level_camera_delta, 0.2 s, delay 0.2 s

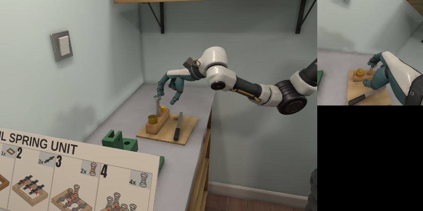R 15 352 833, -41 91 -1, -63 -27 73, 48, tips 15 16 124, 23 78 125, 6 78 125, -10 40 66, -21 39 60. Base. Camera 518, -2 42 91, 100 4 0

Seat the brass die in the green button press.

R500504497493532514500t500500500i500499500m500499500r500500500l500500500 B500500500
